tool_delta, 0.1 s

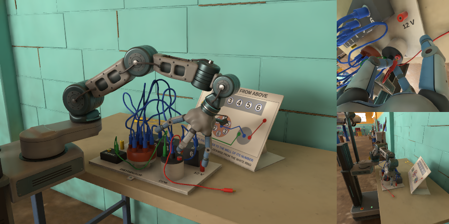R 36 410 1036, -53 83 21, -30 5 -95, 7, tips 0 -13 157, 97 0 156, 0 13 157, -97 0 156. Base. Camera 529, -1 27 96, 100 2 0

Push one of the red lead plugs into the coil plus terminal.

R503500506502501499493t500511495m500484491 B500500500
